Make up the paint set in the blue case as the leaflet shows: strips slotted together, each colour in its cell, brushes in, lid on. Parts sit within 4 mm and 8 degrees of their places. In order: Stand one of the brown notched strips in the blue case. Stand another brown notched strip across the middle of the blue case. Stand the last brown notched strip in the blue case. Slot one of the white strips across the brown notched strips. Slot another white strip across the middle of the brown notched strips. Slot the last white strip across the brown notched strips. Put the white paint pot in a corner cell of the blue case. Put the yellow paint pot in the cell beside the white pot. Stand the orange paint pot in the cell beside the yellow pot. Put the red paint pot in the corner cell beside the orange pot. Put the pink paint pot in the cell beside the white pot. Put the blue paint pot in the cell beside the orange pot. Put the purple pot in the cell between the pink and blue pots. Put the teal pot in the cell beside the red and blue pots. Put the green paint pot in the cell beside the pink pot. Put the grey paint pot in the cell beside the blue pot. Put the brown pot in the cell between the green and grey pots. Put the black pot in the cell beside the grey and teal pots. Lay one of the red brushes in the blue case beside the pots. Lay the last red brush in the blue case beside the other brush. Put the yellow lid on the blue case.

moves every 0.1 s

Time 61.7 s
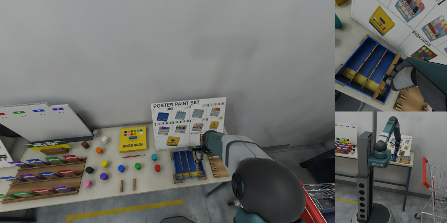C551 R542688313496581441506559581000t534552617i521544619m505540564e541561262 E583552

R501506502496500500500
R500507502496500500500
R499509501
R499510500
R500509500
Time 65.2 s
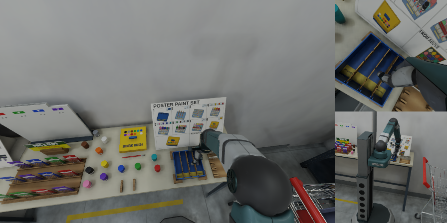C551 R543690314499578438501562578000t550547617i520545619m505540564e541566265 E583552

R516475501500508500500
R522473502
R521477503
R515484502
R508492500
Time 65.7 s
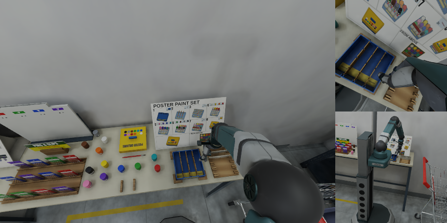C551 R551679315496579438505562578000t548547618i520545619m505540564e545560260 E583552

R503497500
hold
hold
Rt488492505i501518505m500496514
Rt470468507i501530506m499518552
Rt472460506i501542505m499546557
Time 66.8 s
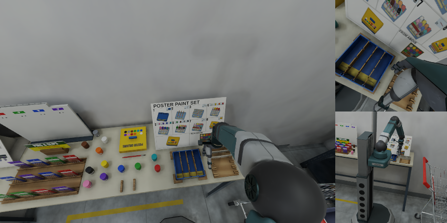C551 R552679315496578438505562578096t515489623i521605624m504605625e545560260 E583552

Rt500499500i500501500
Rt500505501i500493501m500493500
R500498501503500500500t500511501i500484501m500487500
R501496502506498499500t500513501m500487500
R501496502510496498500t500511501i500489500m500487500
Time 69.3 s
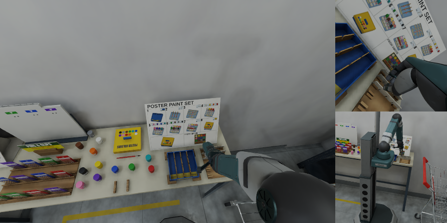C551 R554682323521598502489500599011t515534624i521560626m504560625e541551253 E583552

R501500500 B551500499
B543500500
B528500500
B512500500
hold
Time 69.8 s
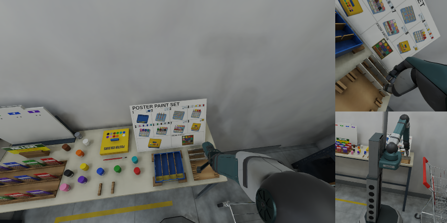C551 R554682323521598502489500599012t515533624i521560626m504560625e543551253 E583552

hold
hold
hold
hold
hold
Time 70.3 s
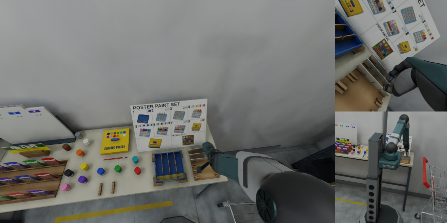C551 R554682323521598502489500599012t515533624i521560626m504560625e544551253 E583552

hold
R500508500
R499517499
R499521499
R500519500
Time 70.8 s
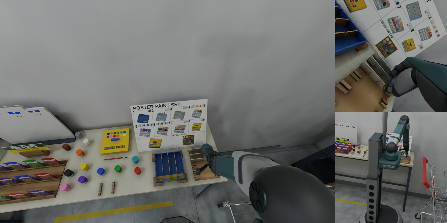C551 R554688323521598502489501599012t515533624i521560626m504560625e544555256 E583552

R500515500
R500511500
R500506500
hold
R500502499500500500500
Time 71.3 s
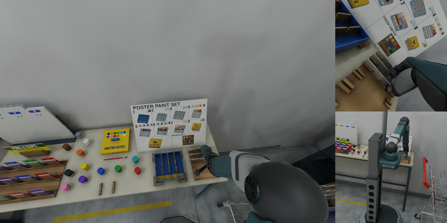C551 R554692323521598503489500599011t515533624i521560626m504559625e544559259 E583552

hold
Rt500505500i500494499m500496500
hold
Ri500494500m500496500
Rt500504500i500496500m500496500
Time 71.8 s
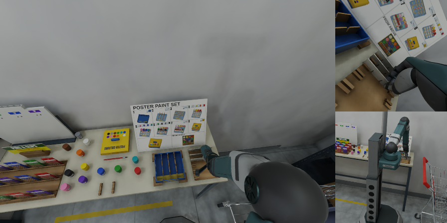C551 R554692323521598503489499599002t515538624i521554626m504556625e544559259 E583552

Rt500504500i500496500m500495500
R500501499t499500500i500499500m500498501
Rt501507497i499495498m500499499
Rt502515494i499491495m500498497
Rt502520492i499487494m501496496
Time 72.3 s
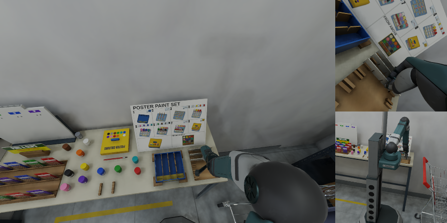C551 R554692323521598502489500599000t515540624i521552625m504553624e544559259 E583552

Rt502518493m501495497
Rt502517493
hold
R500498500
R500490500
R500480500
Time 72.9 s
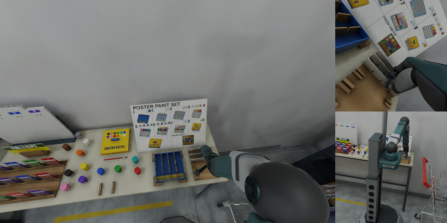C551 R554691323521598502489500599000t516541624i522552625m505554624e544558258 E583552

R499473504503498499500
R498472508506497497500
R498481510507497497500
R498490509506497497500
R499497506
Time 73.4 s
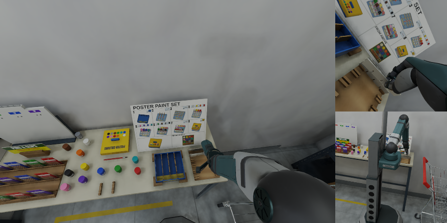C551 R553680327525596512484492598000t516541624i522552625m505554624e543552254 E583552

hold
hold
R500500499501500500500
hold
hold
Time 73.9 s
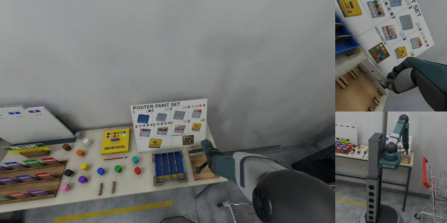C551 R553680328525596513484491598000t516541624i522552625m505554624e543552254 E583552

hold
B493500500
R500500500 B480500500
B466500500
B453500501
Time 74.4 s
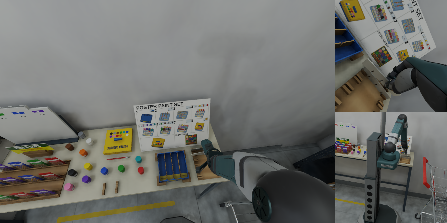C551 R553680328525596513484491598000t516541624i522552625m505554624e542552254 E583552

B444500501
B438500500
B436500500
B437500500
B442500501
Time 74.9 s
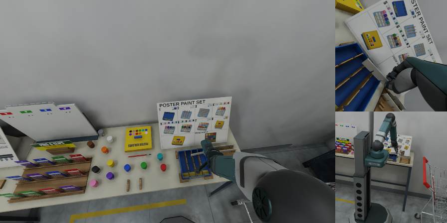C551 R553680328525596513484491598000t516541624i522552625m505554624e543552254 E583552

B451500501
B462500500
B476500500
hold
hold
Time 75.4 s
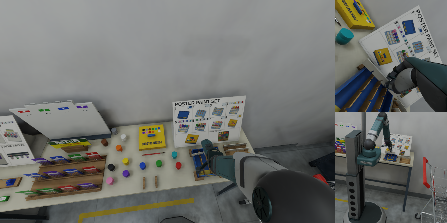C551 R554680328525596513484491598000t516541624i522552625m505554624e544552254 E583552

hold
hold
hold
hold
hold
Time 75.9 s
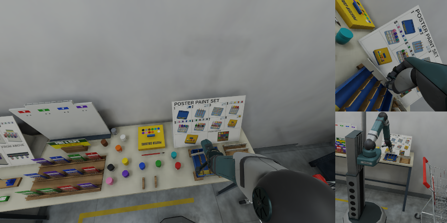C551 R553680328525596513484491598000t516541624i522552625m505554624e543552254 E583552

hold
R501500500
R506502500500502501500t503516493
R512504500499504502500
R515505501499505502500
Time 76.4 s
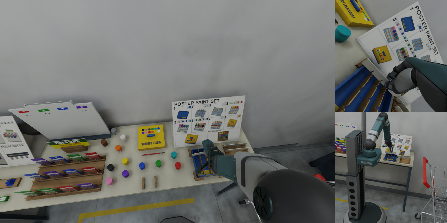C551 R556681328524596512487491599000t516541623i522552625m505554624e544553254 E583552

R514505501499504501500
R508506500
R503508500500501500500
R501508500
R501507500
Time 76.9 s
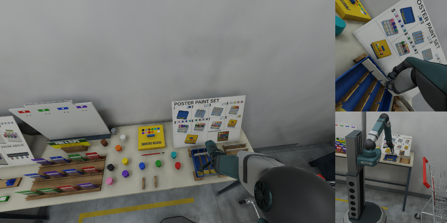C551 R559684328524597510491492599000t516541623i522552625m505554624e546555256 E583552

R499505499
R497504499
R497503499
R499505500
R500506500
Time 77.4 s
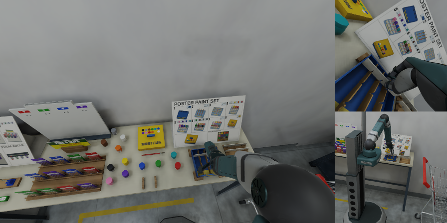C551 R558687328523597510490492599000t516541623i522552625m505554624e546557258 E583552

R501508500
R501508500
R501509500
R500509500
R500509499
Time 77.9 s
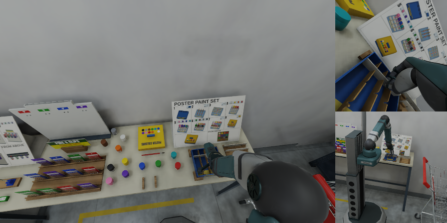C551 R559691328523597510490492599000t516541623i522552625m505554624e547561260 E583552

R500506500
R500502500
hold
hold
Rt501508497i499493497m500497499
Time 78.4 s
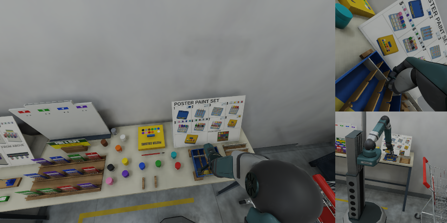C551 R559693328523597510490492599000t516541623i522552625m505554624e547562261 E583552

Rt500499500i500499500m500499500
Rt500498500i500502500m500502500
Rt500497500i500504500m500505500
Rt500497500i500504500
hold
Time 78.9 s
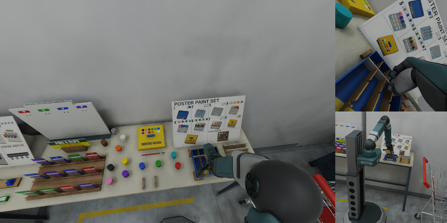C551 R559693328523597510490492599005t516537624i522555625m505558625e547562261 E583552

Rt501500500
Rt500501500
R500496500
R500489500500500500500
R498481502498500501500t500499500i500503500
R495477505496499501500t500498500m500501500
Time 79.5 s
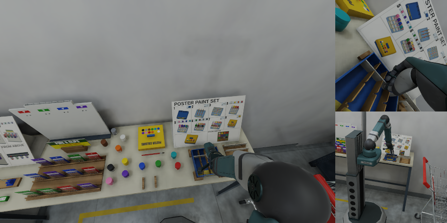C551 R559689328523597510490492599007t516536624i522557625m505559625e546559259 E583552

R493478507494499501500
R494485506494499501500t500498500i499501500
R495492504496500501500
hold
R499499501499500500500
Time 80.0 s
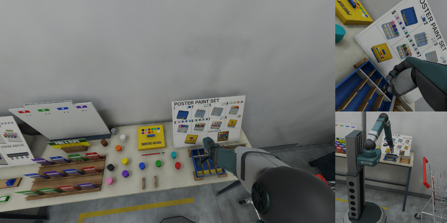C551 R556682330521598503489500599011t516534624i521560625m505560625e544554256 E583552

Rt500499501
R500500500500500500500
Rm499501500 B503500500
B513500500
B527500500
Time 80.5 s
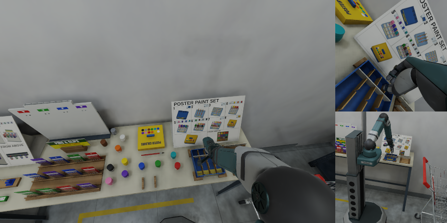C551 R557682331521598502489500599012t515533625i521560625m504560625e545554256 E583552

B542500500
B553500500
B560500501
B563500501
B563500501
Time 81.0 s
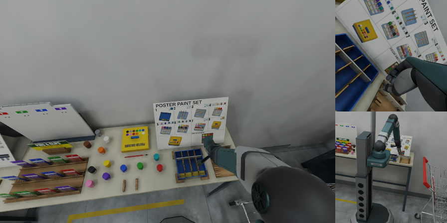C551 R556682330521598502489500599012t515533625i521560625m504561625e544554256 E583552

B559500500
B551500500
B539500500
B526500500
hold
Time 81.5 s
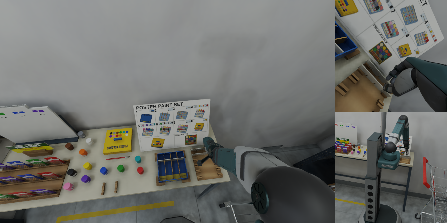C551 R555682330521598502489500599012t515533625i521560625m504561625e543554256 E583552

hold
hold
hold
hold
hold
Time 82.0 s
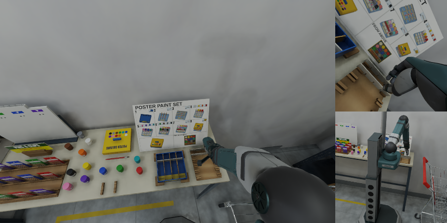C551 R556682330521598502489500599012t515533625i521560625m504561625e544554256 E583552

hold
R499508500
R499516500
R499519500
R499517499
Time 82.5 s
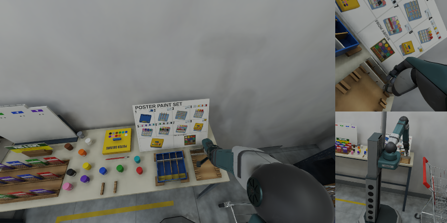C551 R556687330521598502489500599012t515533625i521560625m504561625e544558258 E583552

R500514499
R500511500
R500507500
hold
hold
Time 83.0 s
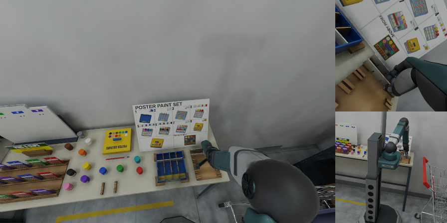C551 R556692331521598503489500599012t515533625i521560625m504560625e545561261 E583552

Rm501500501
hold
Rt500506500i500495500m500496501
Rm500496500
Rt500506500i500495500m500495500
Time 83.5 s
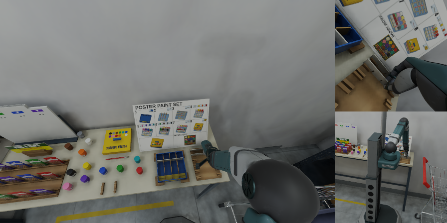C551 R556692331521598503489499599004t515538625i521556625m504557625e545561261 E583552

Rt500506500i500495500m500495500
Ri500495500m500495500
Rt500505498i500497499m500499499
Rt501513495i499493497m500498498
Rt502520492i499489495m500496497
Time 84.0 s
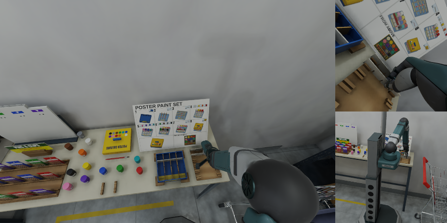C551 R556692330521598502489500599000t515541625i521553626m504554625e545561261 E583552

R500496500t502520491i499488494m501494497
R500488500t502520492i499487494m501493497
R501480497501500500500
R503474491502500499500
R506475484503501499500
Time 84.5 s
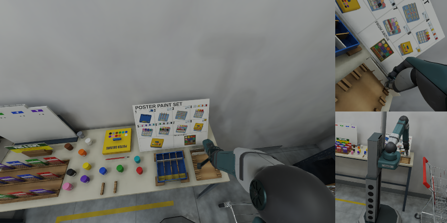C551 R556683328522597504489498599000t515542624i521553625m505554625e545556257 E583552

R509483476505501498500
R509491475506501497500
R508496479505501497500
R506498486
R503500493501500499500
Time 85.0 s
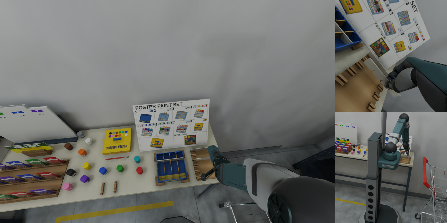C551 R560680319525596511490491599000t515542624i521553625m505554625e546550251 E583552

hold
hold
hold
B497500500
B487500500
B473500500
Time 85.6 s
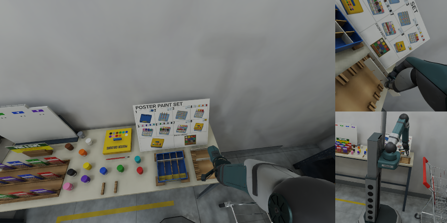C551 R559680318525596512490491599000t515542624i521553625m505554625e545550251 E583552

B459500500
B448500500
B440500499
B436500499
B436500499
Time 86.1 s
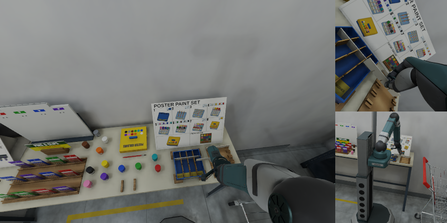C551 R560680318526596512490491599000t515542624i521553625m505554625e546550251 E583552

B440500500
B447500500
B457500500
B470500500
B484500500
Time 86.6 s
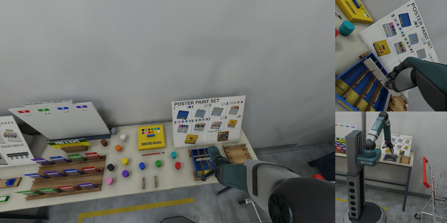C551 R561680318526596512490491599000t515542624i521553625m505554625e547549251 E583552

hold
Rt503519492m500492496
hold
hold
hold
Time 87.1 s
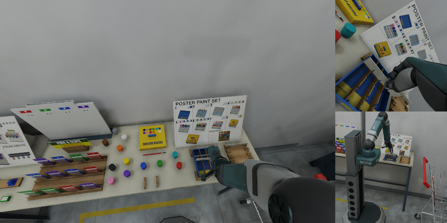C551 R560680318526596512490491599000t516542624i521553625m504554625e546550251 E583552

hold
R503504500499497497500
R506508501499495495500
R505510501499496496500
R502509500
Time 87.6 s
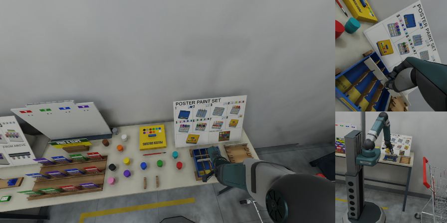C551 R562682319530595512485493599000t516542624i521553625m504554625e547552253 E583552

R500508500
R500507500
R499505500
R497503499
R497504499
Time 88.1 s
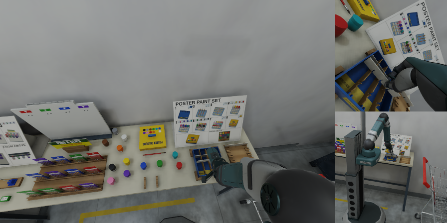C551 R561686319530595512485493599000t516542624i521553625m504554625e547554255 E583552

R499505499
R500507500
R501507500
R501508500
R501509500
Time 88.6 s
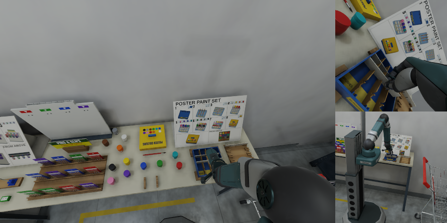C551 R561689319530595512485493599000t516542624i521553625m504554625e548557257 E583552

R501509500
R500509500
hold
hold
hold
